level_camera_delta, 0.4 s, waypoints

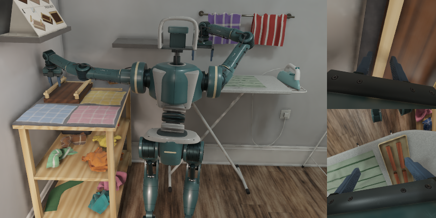R 268 409 1858, 0 100 0, -99 0 10, 110. L -704 596 1798, 0 98 21, 100 0 0, 44. Base. Camera 660, 1 39 92, 100 -3 0

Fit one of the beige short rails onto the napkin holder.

R500500500 L503477500500500500500 B500500500
